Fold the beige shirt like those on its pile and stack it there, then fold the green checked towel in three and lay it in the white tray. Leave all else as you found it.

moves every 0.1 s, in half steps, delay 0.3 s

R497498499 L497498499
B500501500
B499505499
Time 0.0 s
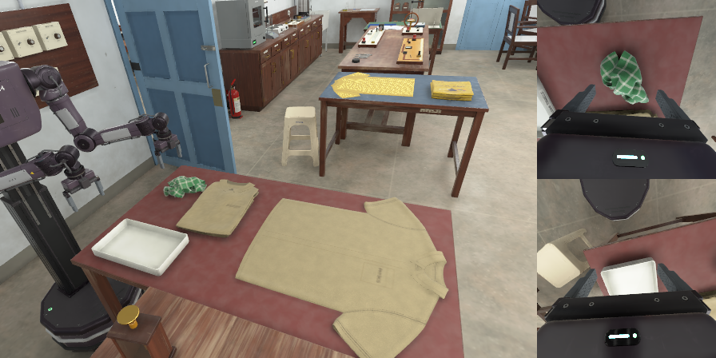C533 R302687512500600500550500586110e216651492 L365691594500600500550500586110e276651588

B497510499
B495516498
B494521498
B493525497
B492529497
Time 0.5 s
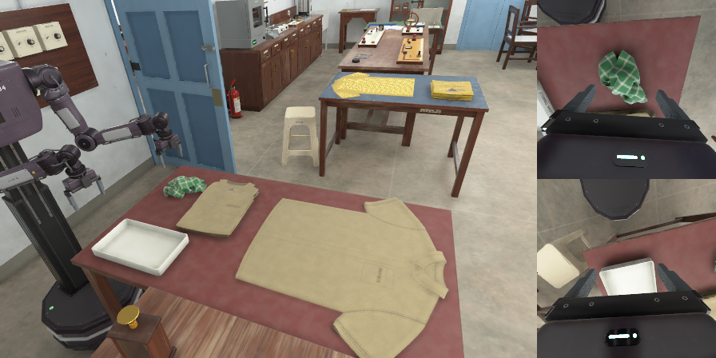C533 R303686515500600500551500586110e217651496 L366691597500600500550500586110e277651592

B491534496
B490538495
B489542495
B488545495
B487548495
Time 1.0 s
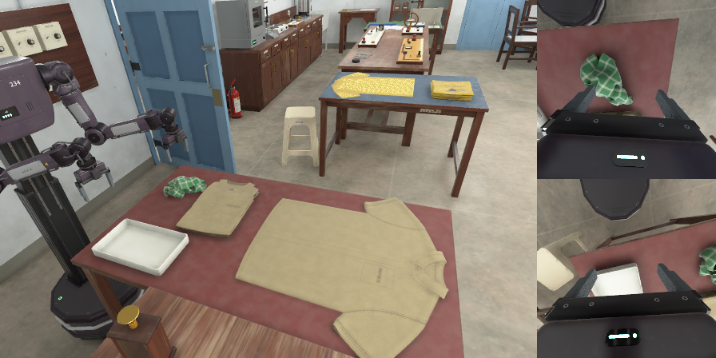C533 R308686534500600500552500585110e221651513 L373691615500600500552500585110e282651608

B487551494
B486554493
B485556493
B485557494
B485558494
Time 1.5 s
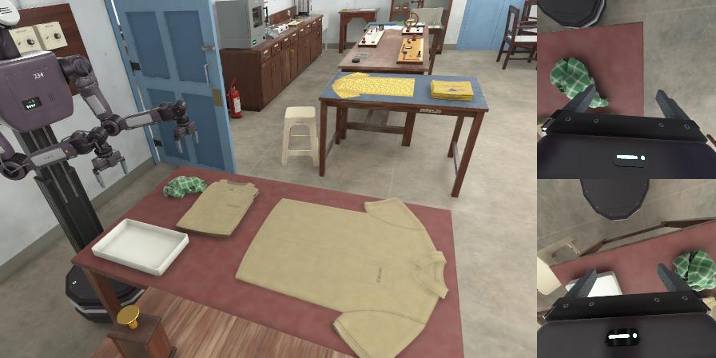C533 R315686557500600500554500584110e228651540 L381691637500600500554500584110e291651634

B484559493
B484560493
B484560493
B484560493
B484559493
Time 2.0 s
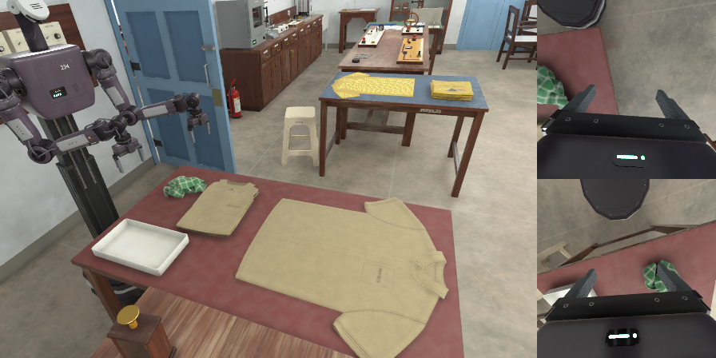C533 R324686587500600500556500583110e237651573 L392691665500600500556500583110e303651664

B485557493
B485555493
B486553494
B487551494
B488548495
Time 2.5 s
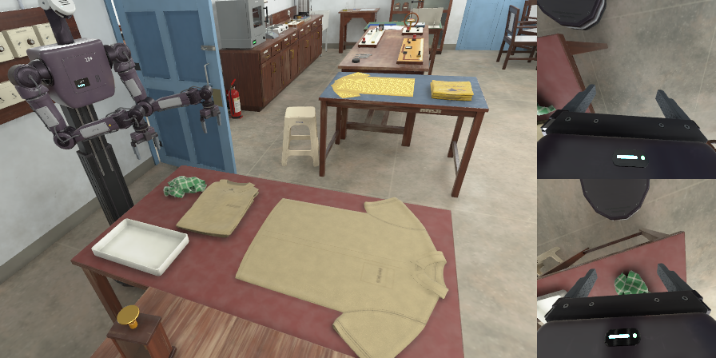C533 R334686617500600500558500581110e247651604 L405691693500600500558500581110e315651694

B488544495
B489541495
B490537495
B491533496
B492528497
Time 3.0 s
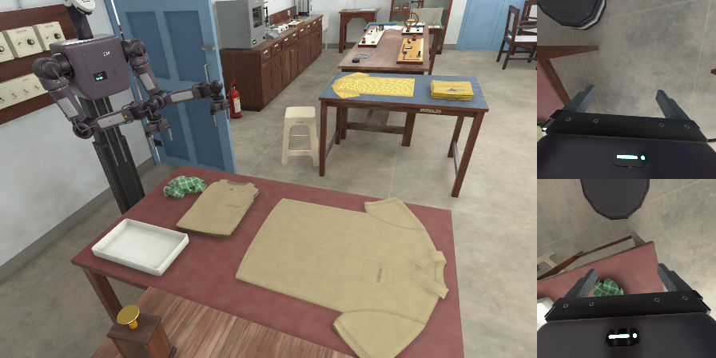C533 R343686640500600500560500580110e255651630 L415691715500600500560500580110e325651718

B494524497
B495520498
B496515499
B497509499
B499504499
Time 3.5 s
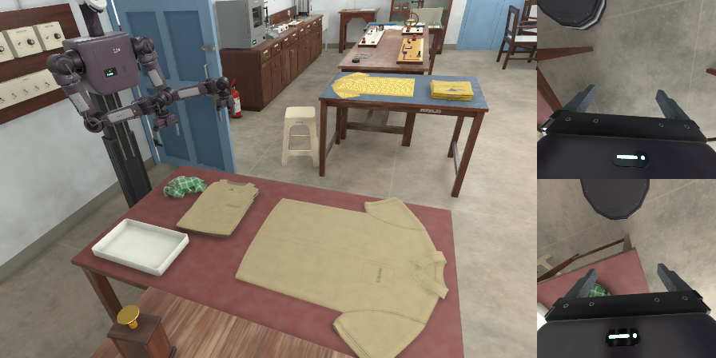C533 R349686654500600500561500579110e260651644 L421691728499600500561500579110e332651732

B500503498
B499505493
B499510486
B499516480
B498522475
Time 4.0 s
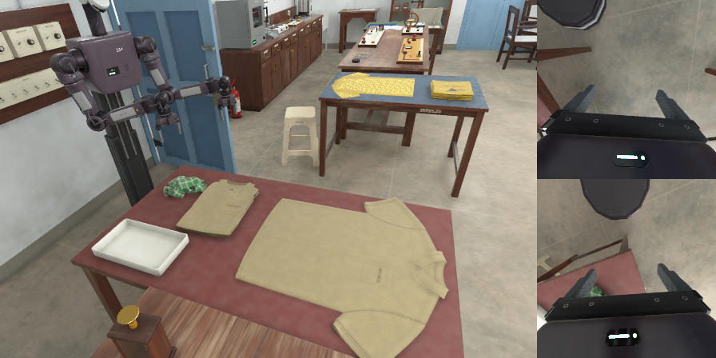C533 R349686655500600500562500579110e261651648 L422691728500600500562500579110e333651734

B498527469
B498531463
R498500501 B498535457
B498539452
B498544448
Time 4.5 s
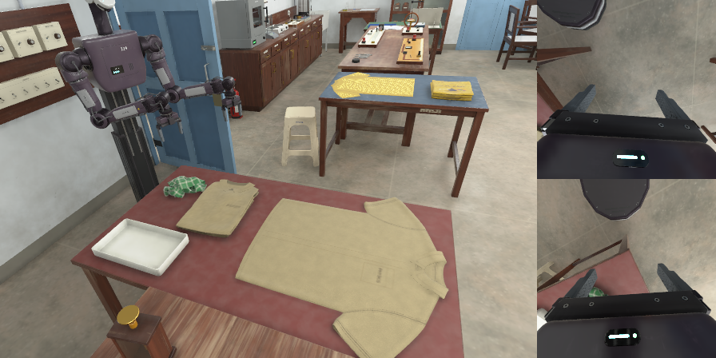C533 R351686658500600500570500572110e263651659 L432691722500600500570500572110e344651738

B498547444
B498549440
B498552437
B498555434
B498557431
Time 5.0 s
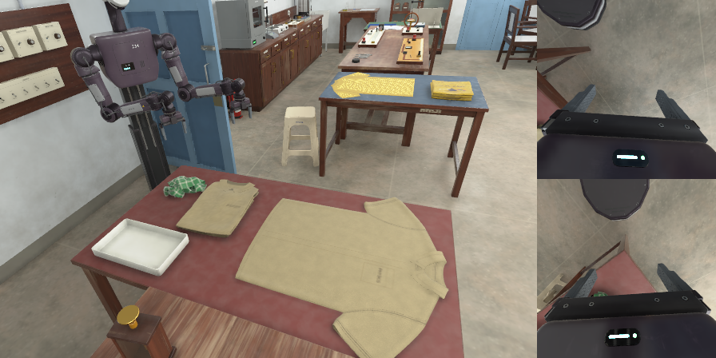C533 R356686661500600500583500556110e269651680 L448691707500600500583500556110e365651740

B498558429
B498559429
B498560428
B499560428
B499559429
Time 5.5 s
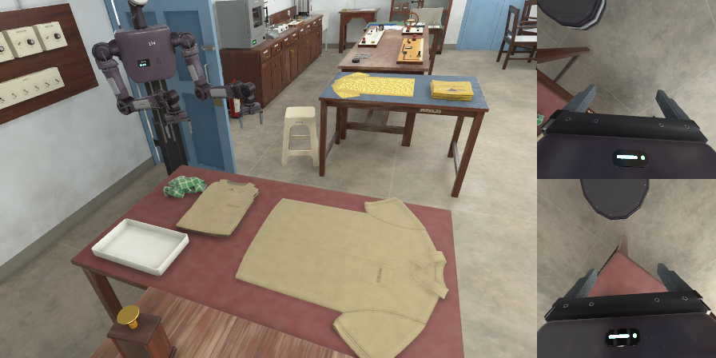C533 R362686663500600500595500532110e284651705 L463691683500600500595500532110e392651737

B498558430
B498557431
B498555433
B498553436
B498550439
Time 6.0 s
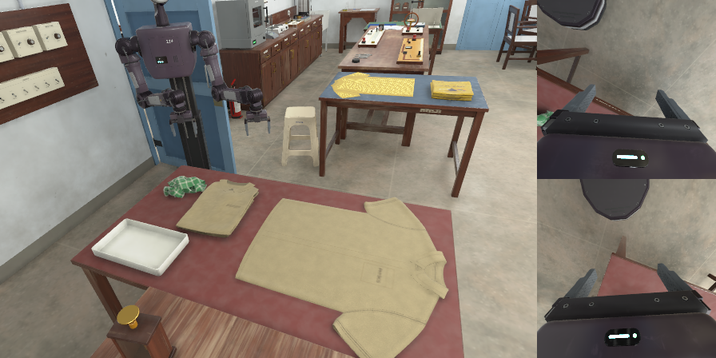C533 R369687664500600500600500505110e306651725 L472691655500600500600500505110e419651727

B498547443
B498544447
B498540451
B498536456
B498532462
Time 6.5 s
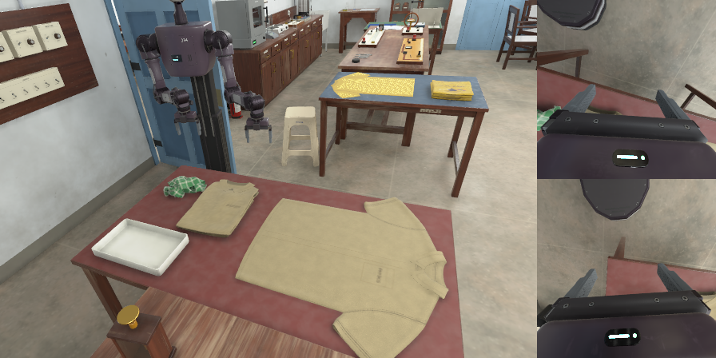C533 R375687663500600500598500481110e327651737 L473691631500600500598500481110e438651713

B498527467
B499522473
B499517479
B499512485
B499507491
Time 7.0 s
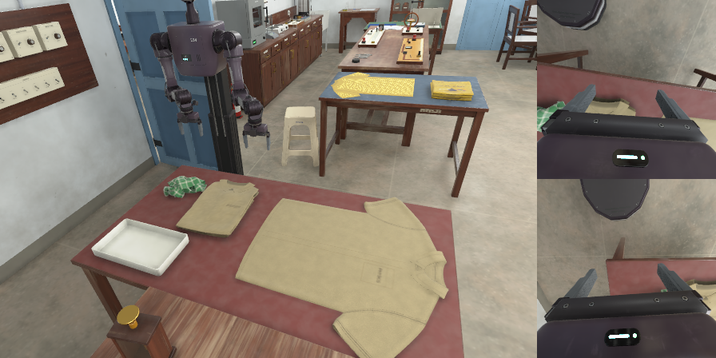C533 R378687661500600500595500468110e342651742 L471691616500600500595500468110e447651702

B500503497
B500503500
B500505500
B500509500
B500512500
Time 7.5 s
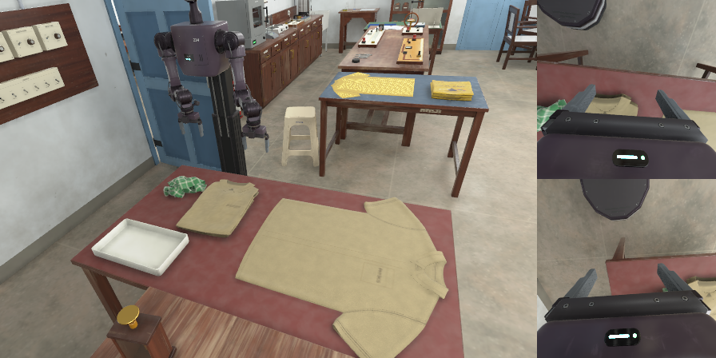C533 R379687661500600500594500465110e345651743 L470691613500600500594500465110e450651700

B501516500
B501519500
B501522500
B501525500
B501528500
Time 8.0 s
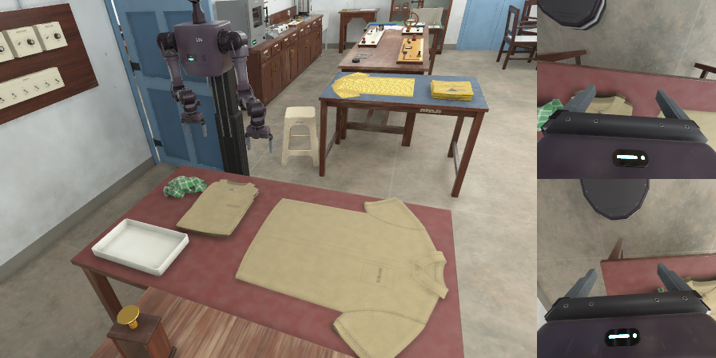C533 R386686658500600500594500465110e352651740 L478691610500600500594500465110e456651697

B501531500
B501533500
B501536500
B502539500
B502542500
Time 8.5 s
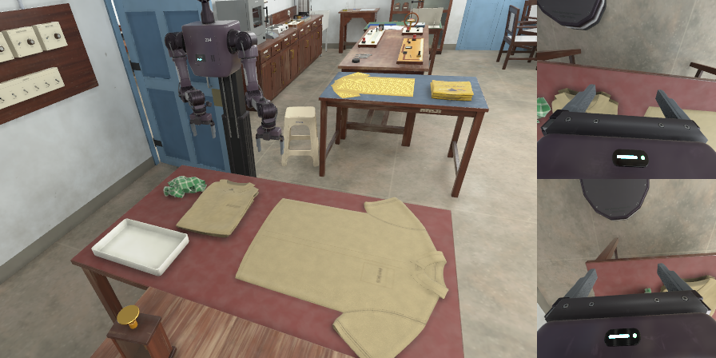C533 R401686652500600500594500465110e367651733 L492691604500600500594500465110e471651690

B502544501
B502546501
B502549500
B501551500
B502552500
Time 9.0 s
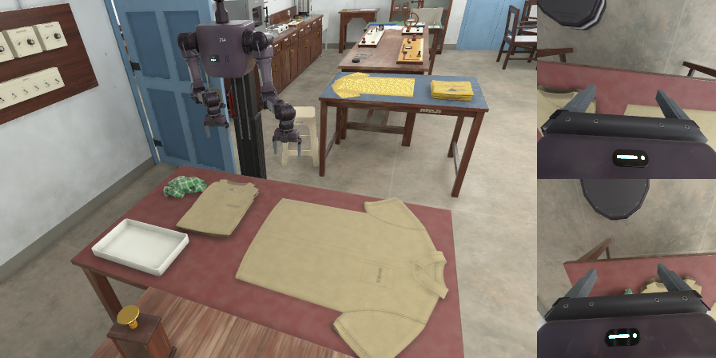C533 R423687642500600500594500465110e389651724 L514691594500600500594500465110e493651681

B502554500
B502556500
B502557500
B503558500
B502559500
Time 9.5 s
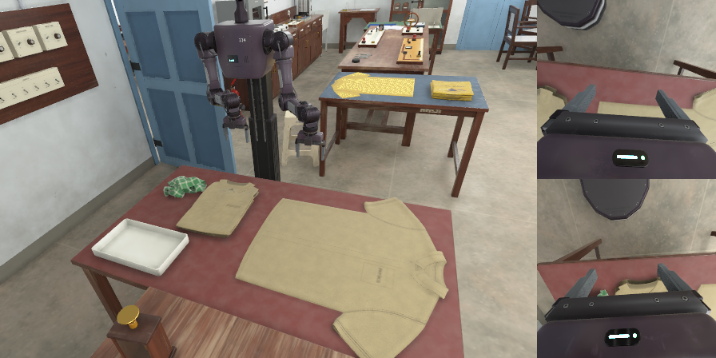C533 R450687631500600500594500465110e416651713 L542691583500600500594500465110e521651670

B502559500
B502560501
B503561501
B503562500
B503562500
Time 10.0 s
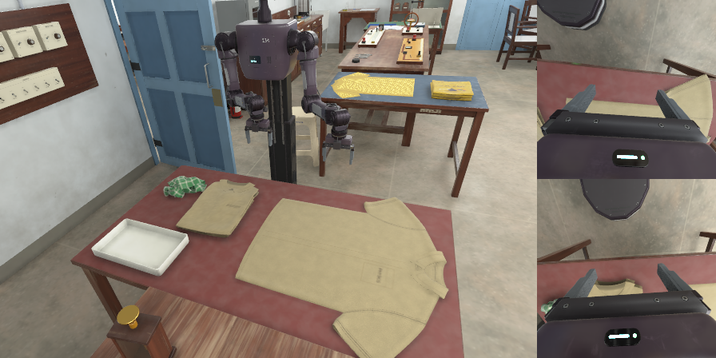C533 R481687618500600500594500465110e447651700 L573691570500600500594500465110e551651657

B502561500
B502561500
B502561500
B502560500
B502559500
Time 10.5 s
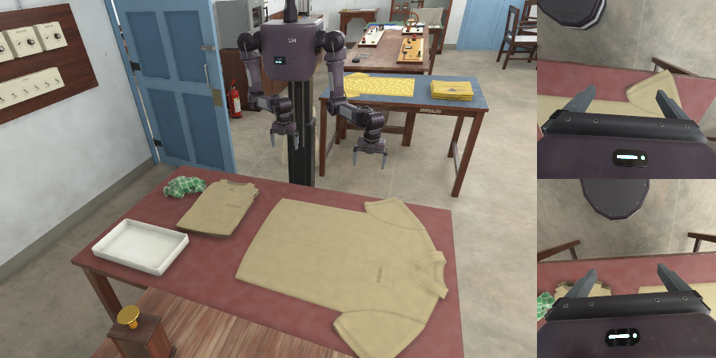C533 R513687605500600500594500465110e478651687 L605691557500600500594500465110e583651644

B502558500
B503558501
B503557501
B502555500
B502552500
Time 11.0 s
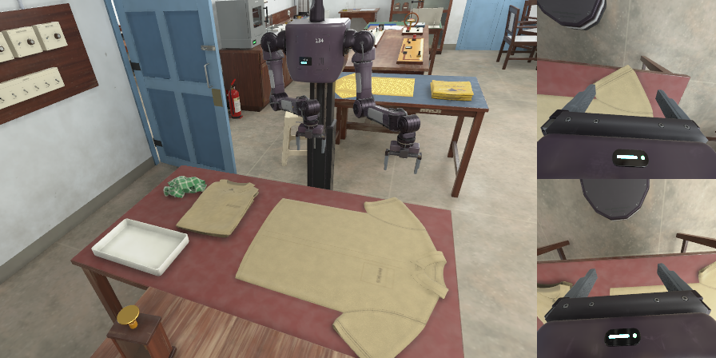C533 R543687592500600500594500465110e509651674 L635691544500600500594500465110e614651631

B502551500
B502549500
B502547500
B502545500
B501543500
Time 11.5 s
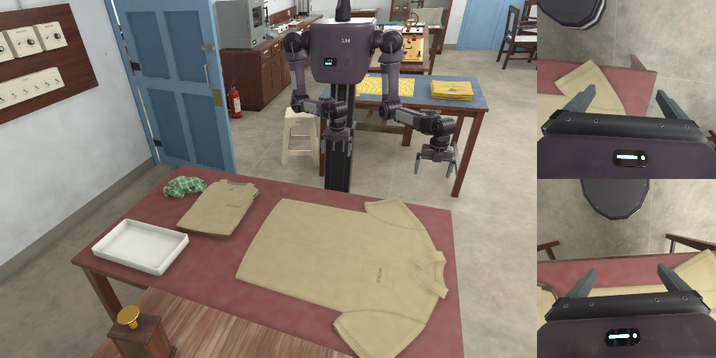C533 R571686581500600500594500465110e536651663 L662691533500600500594500465110e641651620

B501540500
B502537500
B502535500
B501532500
L499498503 B501529500
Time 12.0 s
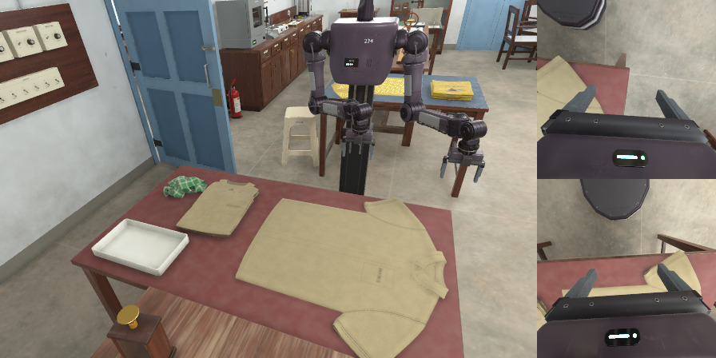C533 R592686572500600500594500465110e557651654 L684691524500600500594500465110e662651611

B501526500
B501523500
B500519500
B500516500
B501513500
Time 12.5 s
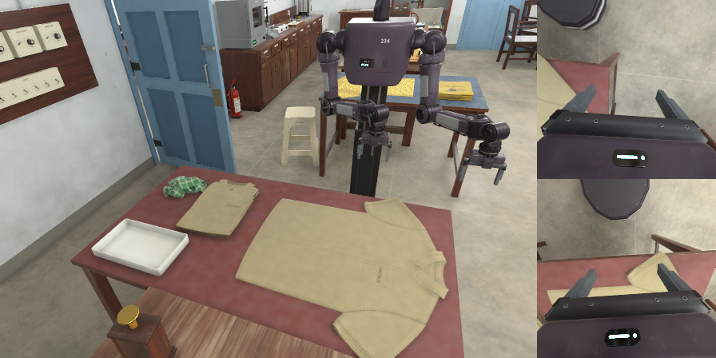C533 R608687565500600500594500465110e572651648 L699691518500600500594500465110e677651605

B501510500
B500507500
hold
hold
hold
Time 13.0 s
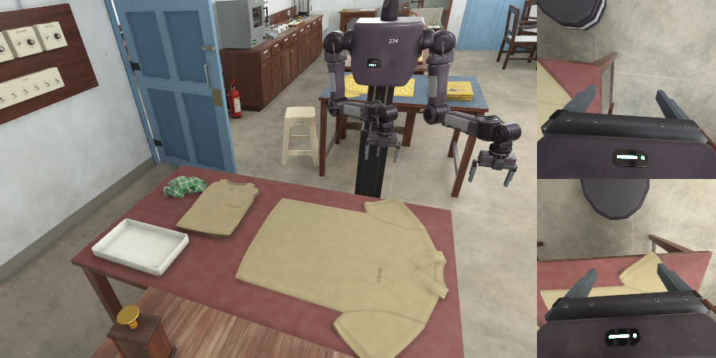C533 R613687563500600500594500465110e578651645 L704691515500600501594500465110e683651603

hold
hold
hold
R481494494496500501497 L484492497496500501497
R458488490492500503500 L465484492492500503493
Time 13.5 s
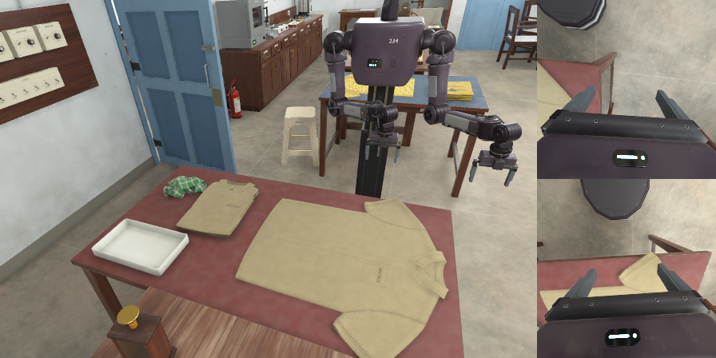C533 R613687563500600500594500465110e578651645 L704691516500600500594500465110e683651602

R443484485489500504500 L451478488489500504500
R435482481489502504487 L446476486487500505487
R430478479487500505500 L441474484487502505500
R427476476485500506494 L437474481487502505491
R419476472483502506500 L432472478485500506500
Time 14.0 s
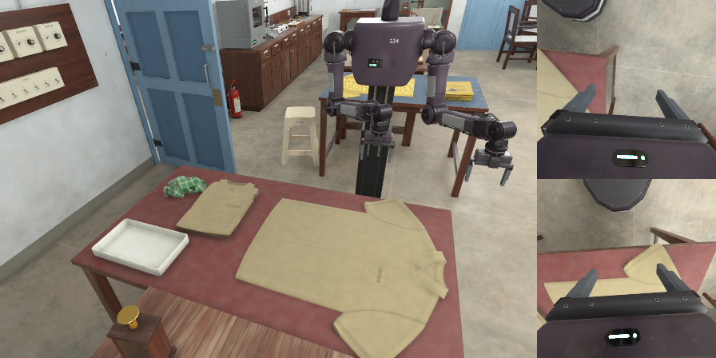C533 R600683559497600492594500465097e573652646 L693687512497600492594500465097e679651604

R412474471483502506494 L428468478483500506494
R409472472483500506500 L424466479481502507500
R408472470482500509494 L421466478481500507493
R408472470482502509500 L421466478482500509500
R408472470481502507494 L423464477482502509494
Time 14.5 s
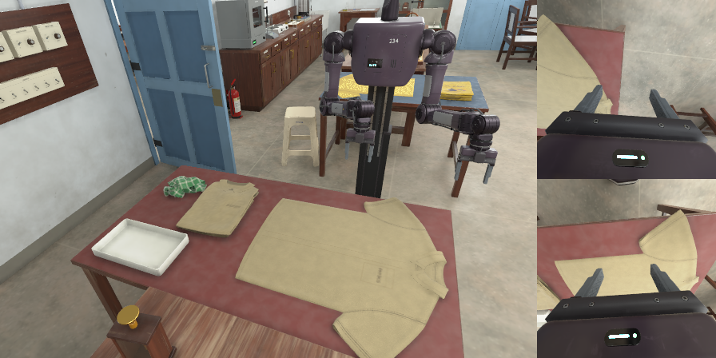C533 R579677551492597478593500464085e566652648 L676679506492597478593500464085e673651605

R410472469481500507500 L425466476483502506500
R413472472484500508494 L428468478483500506495
R417472473484502508500 L432470478483500506500
R425474475485502506496 L435470481485502506496
R432478478487500505500 L441472484485502506500
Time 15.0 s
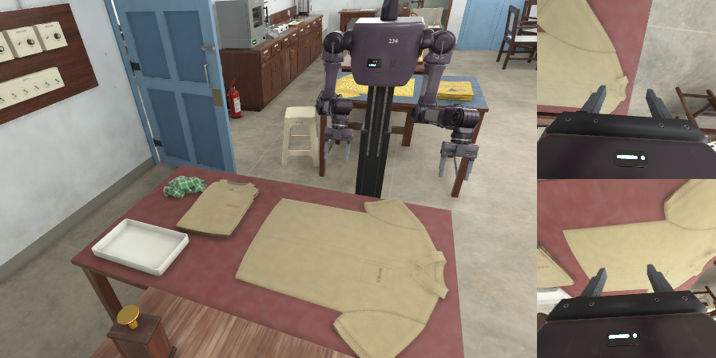C533 R553669542485591462593500464067e563651648 L655670499485592462593500464067e669651605

R439480480487500505497 L448476485488500507497
R445482484489502504500 L455478487489500506500
R455484487491500503500 L462482490491500503500
R476490492495500504500 L480490497494500502500
hold
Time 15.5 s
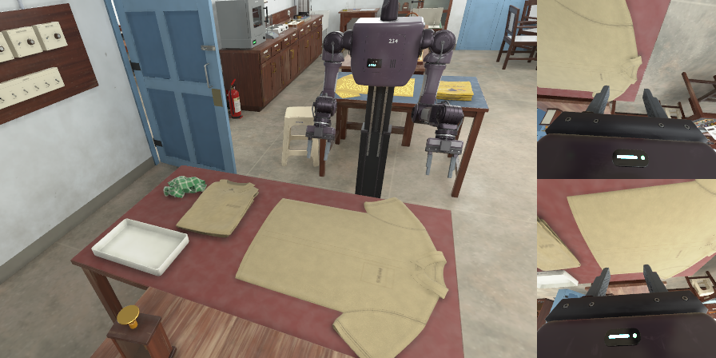C533 R535664535481585452593500463060e564651644 L639664493481585451593500463060e668650602

hold
hold
hold
hold
R501498504
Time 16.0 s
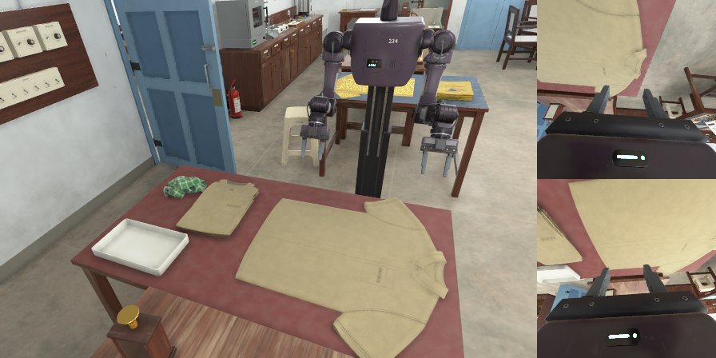C533 R532663534480584450593501463060e563650643 L636662492480584449593500463060e668650602

L501498504
hold
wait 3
B506498499
B516496498
B527494497
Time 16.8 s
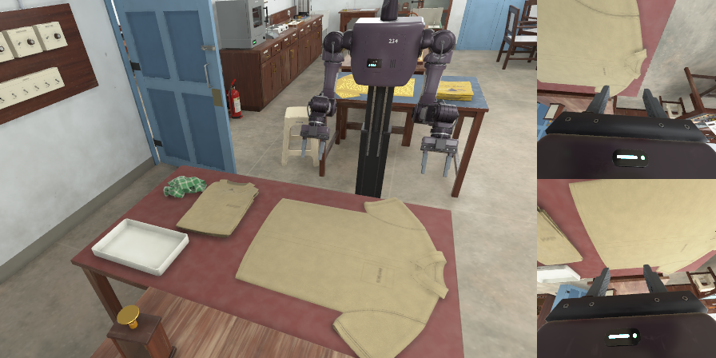C533 R532662534480584450593501463060e563650643 L636662493480584449593500463060e668650602

R493504494499500498500 B535492496
B540490495
B542489495
B539490495
B533492496
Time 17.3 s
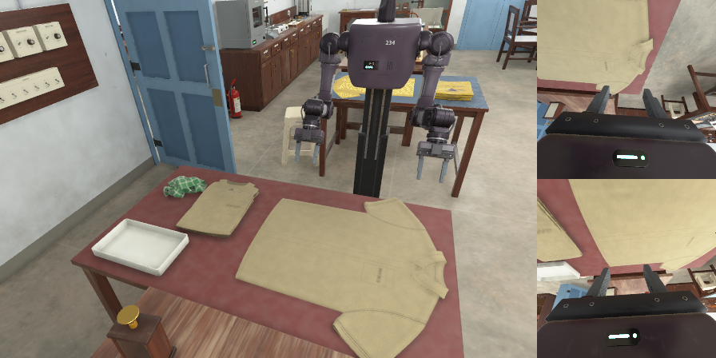C533 R521663522479584450592500462060e554650631 L625663479479584450592500462060e658650588

B525494497
B514496499
hold
L504496505
hold
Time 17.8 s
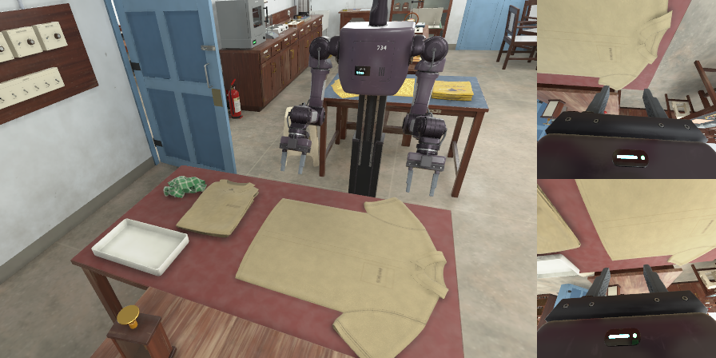C533 R509663510479584450592500461060e545651619 L613663466479584450592500461060e648650575

hold
hold
hold
hold
hold
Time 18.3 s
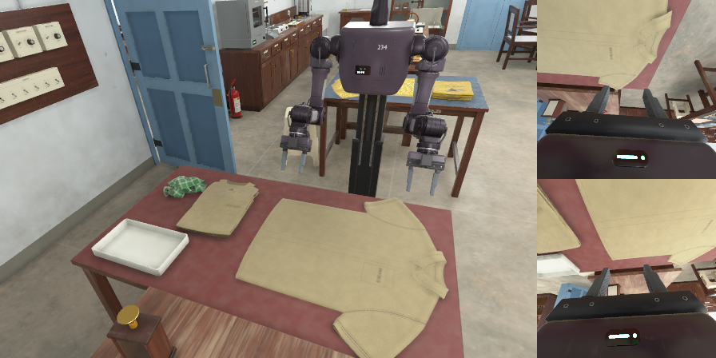C533 R510662511479584450592500461060e545650619 L614662466478584450592500461060e648650575

hold
hold
R495516508505486502500 L508516504502514495500
R488534513510472505500 L512534504505528490500
R487538516513466506500 L515538507504532488500
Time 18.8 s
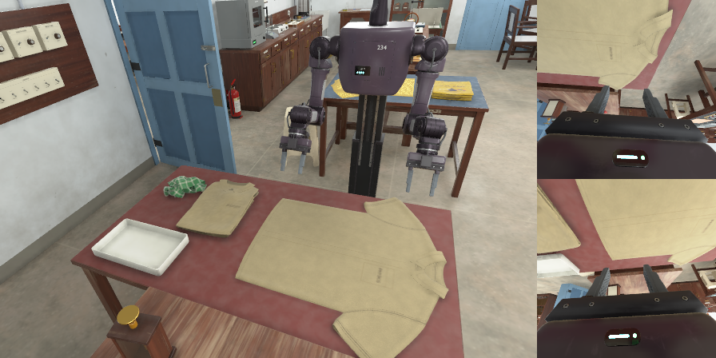C533 R510662511479584450592500461060e545651619 L614662466478584450592500461060e648650575

R487538517513466506500 L516536509504532488500
R490536519513468506500 L516538509506532487500
R490536519513468506500 L518536508506532487500
R487538517512466504500 L518536508504532488500
R485538518512468504500 L516538509504532488500
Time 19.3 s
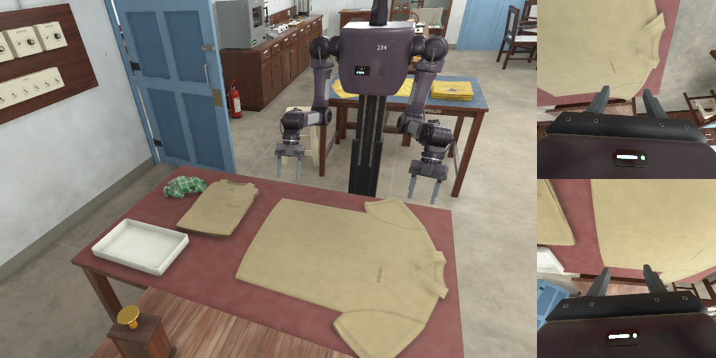C533 R506673514489589455599508490060e553650615 L617673468475589461576493436060e642649576

R488536519513468506500 L516538509505532485500
R486536520513468506500 L518536508505532485500
R486536520513468506500 L520536508504532488500
R486536520513468506500 L520536508504530488500
R485536518513466506500 L518536508506530487500
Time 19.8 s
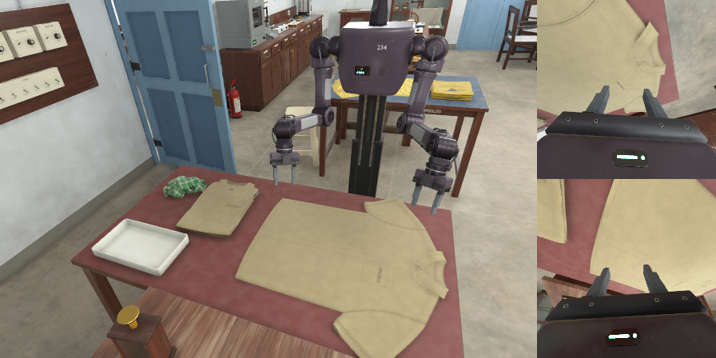C533 R503684519497593464597512523060e553649611 L622684469476593473551489415060e643648573

R484538519512466504500 L517536506506532487500
R484536519512468504500 L519538506504532488500
R486536520513468506500 L518538508504532488500
R486536520513468506500 L521536509506532487500
R486536520513468506500 L520534508506532487500
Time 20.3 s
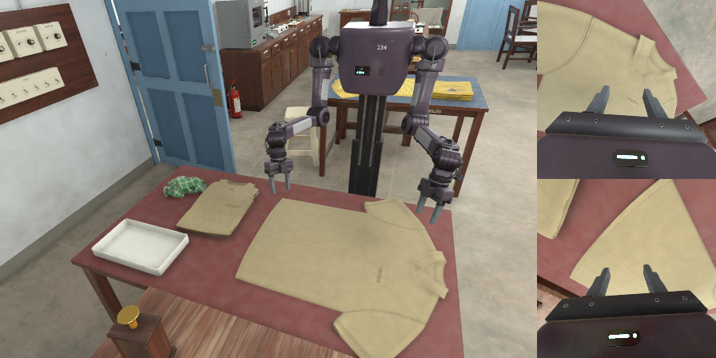C533 R498694524503597476583511554060e546648608 L627695471481597485521489403060e647648568

R485536518513466506500 L520536508504532488500
R484536519513466506500 L520536508504532488500
R484534519512468504500 L517536506506532487500
R484536521512468504500 L519536506506532487500
R484536521513468506500 L519536506504532488500
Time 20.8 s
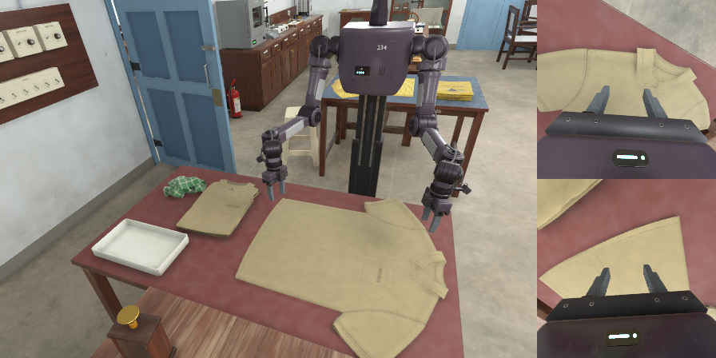C533 R494705528502599489561507579060e536646609 L632705473490599494489493401060e653647563

R486532520511470507500 L520532508505528490500
R490518514505482502500 L513518506502518493500
R498504505502494499500
L501498502500500500500
hold
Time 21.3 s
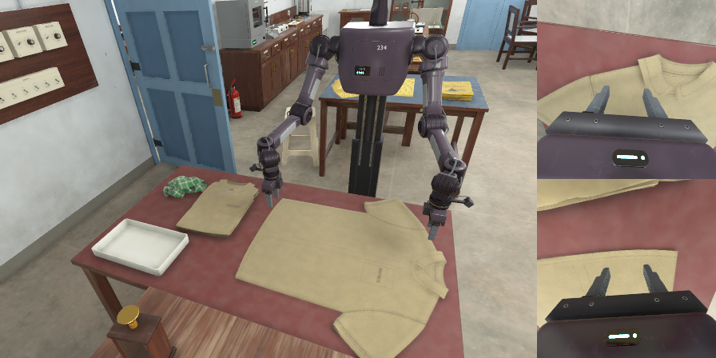C533 R490714533500600500538500593060e527643609 L636714473500600500463500407060e659645558

hold
L501498502
hold
R501506504 L501506504
R501520504 L500522504
R501534504500500500497 L498536505500500500497
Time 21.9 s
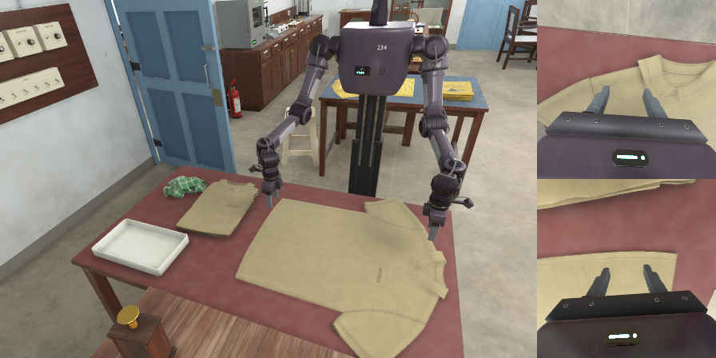C533 R490714533500600500538500593060e527642608 L637714473500600500463500407060e659645558

R503544501 L498544505
R501544502 L500544504
R501538504 L501538504
R502532506 L500532504
R501528504 L500528504
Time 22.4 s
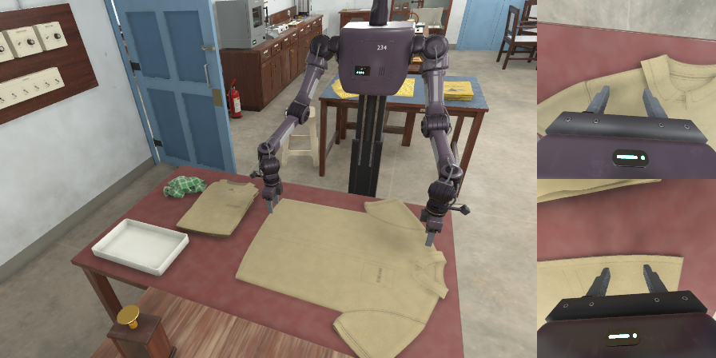C533 R490724533501600501537499593058e524641607 L636724474500600501463501407057e660643556

R501520502 L501520502
L501508502
R501502504498500501497 L501502502500500500497
L501502502500500500500
hold
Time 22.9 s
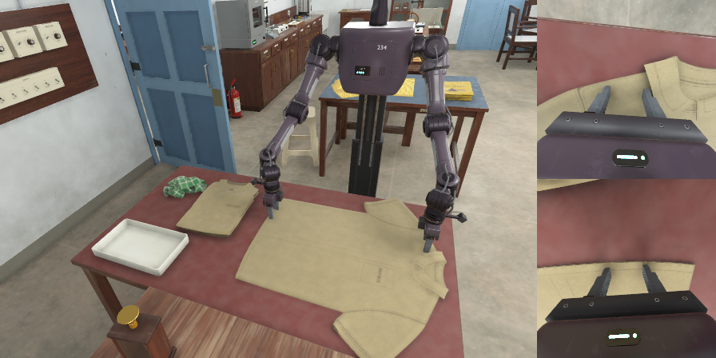C533 R490731533500600500537500593057e523640606 L636731474500600500463500407057e660642553

R501502502502500499509 L501502504500500500508
hold
hold
hold
hold
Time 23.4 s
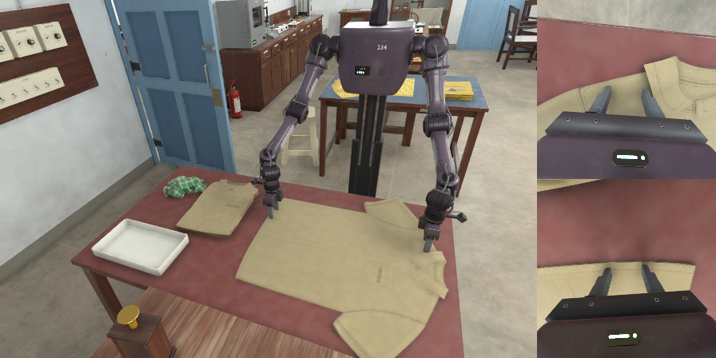C533 R490731533500600500537500593053e523639605 L636731474500600500463500407055e660642553

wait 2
R501502504500500500490 L501502504500500500490
R501502504500500500490 L501502504500500500490
R501502504500500500490 L501502504500500500490
hold
R501502504500500500496 L501502504500500500503
R504502505500500500503
R504502505500500500491 L501502504502500499490
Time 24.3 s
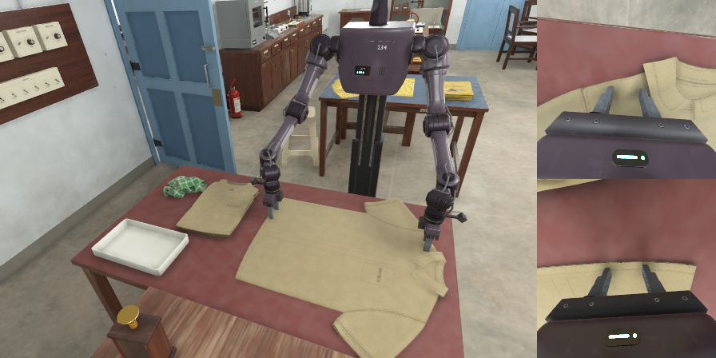C533 R490731533500600500537500593046e523640606 L636731474500600500463500407046e660642553

R502502506500500500490 L501502504502500499490
R502502506500500500490 L501502504500500500490
R502502506500500500490
hold
R501502504500500500503
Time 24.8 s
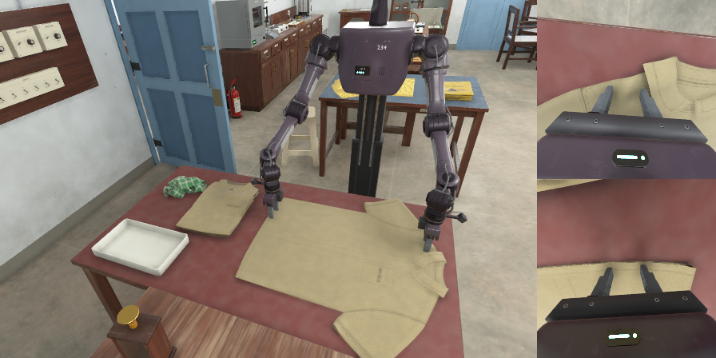C533 R490731533500600500537500593044e523640606 L636731474500600500463500407049e660642553

hold
L502502506500500500503
R501502504500500500494 L502502506500500500494
R503502503500500500490
R503502503500500500490 L501502504
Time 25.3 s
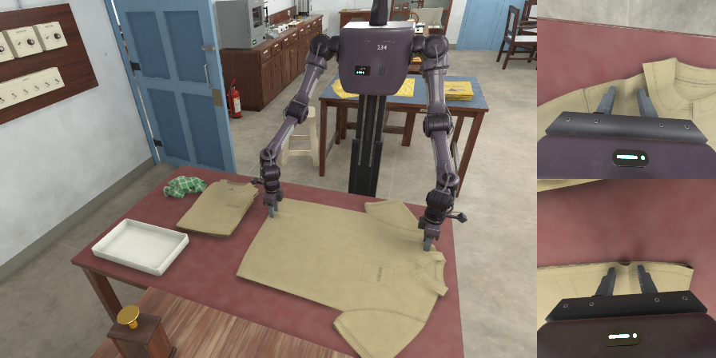C533 R490731533500600500537500593041e523640606 L636731474500600500463500407039e660642553

R501502504500500500490 L501502504500500500490
R501502504500500500490
R501502504500502500503 L501502504502500499503
R501502504500502500494 L501502504502500499494
hold
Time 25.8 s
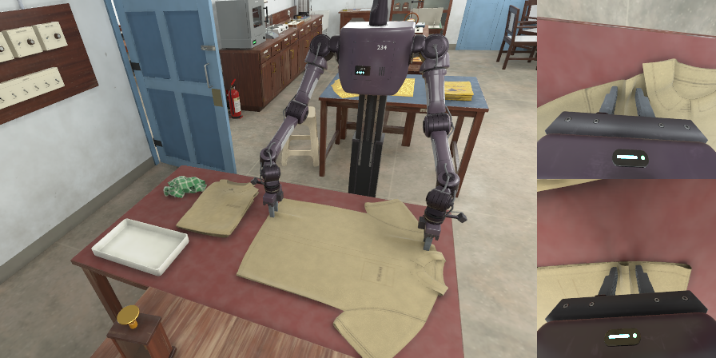C533 R490731533500600500537500593032e523640606 L636731474500600499463499407032e660642553

hold
L501502504500500500490
L501502504500500500490
hold
R501502504500500500492 L502502506500500500494
